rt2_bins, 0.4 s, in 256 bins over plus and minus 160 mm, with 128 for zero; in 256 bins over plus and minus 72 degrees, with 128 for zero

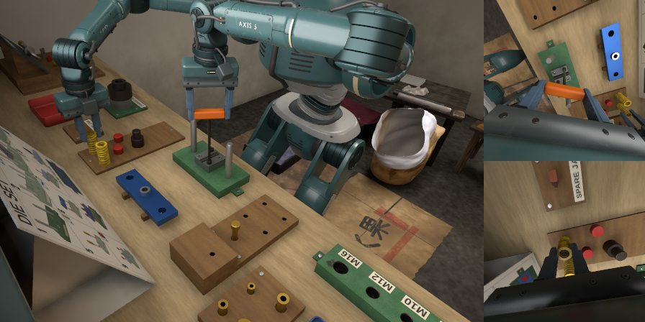R 553 -232 63, 0 0 -100, -100 -1 0, 26. L 374 21 184, 0 0 -100, 84 -54 0, 69. Base. Camera 796 547 573, -57 -55 -61, -74 67 7

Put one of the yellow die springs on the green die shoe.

0 128 128 128 128 128 128 254 127 129 128 128 128 44 119 128 128 128
